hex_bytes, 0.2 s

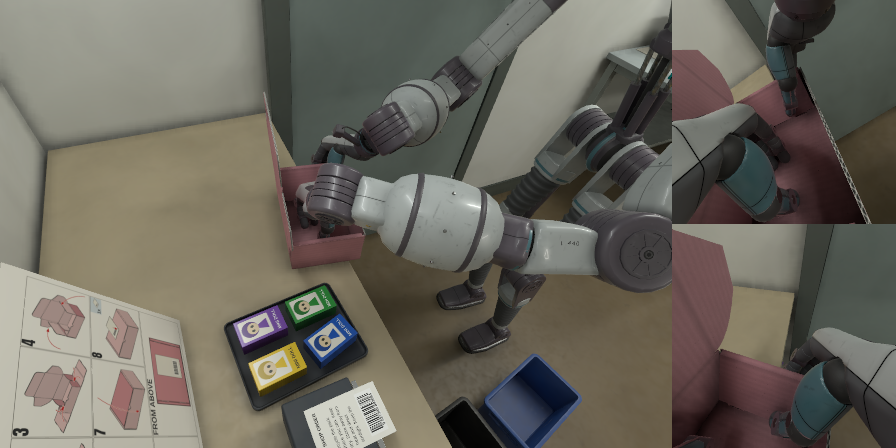R 0 641 703, -38 90 -23, -28 13 95, 35, tips 22 31 152, 30 85 154, 6 88 154. L -2 650 558, -1 100 0, 42 1 -91, 39, tips 21 -28 153, 30 -88 155, 6 -88 155. Base. Camera 1474, 5 75 66, 100 -7 0

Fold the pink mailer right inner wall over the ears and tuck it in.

7F881282A6A77FD7FFC8D7FA81D7FE8007E47F38017DD7F3800800800800800800A9F800800800800800800800800800800800800
